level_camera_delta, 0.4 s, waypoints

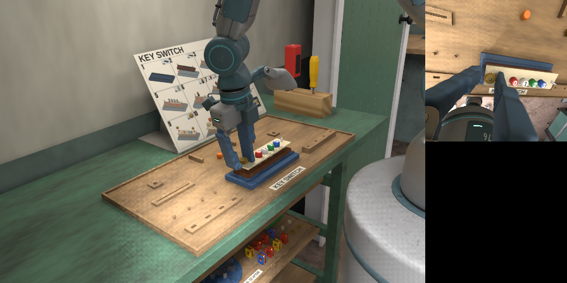R 55 372 757, 14 98 11, 74 -18 64, 29. Camera 442, -2 40 92, 100 6 0

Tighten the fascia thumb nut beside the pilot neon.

R497502500500477500500
